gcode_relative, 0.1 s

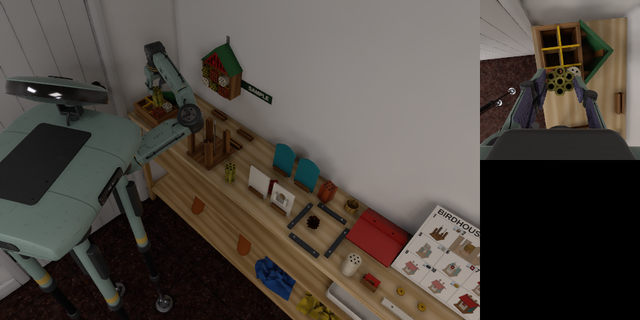R 758 37 235, 23 21 -95, 80 -60 6, 46. Base. Camera -479 -611 1187, 67 11 -73, 22 -97 6

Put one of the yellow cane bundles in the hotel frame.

G91 G1 X4.9 Y13.6 Z-7.7 A1.2 B0.3 C1.8 S36.8
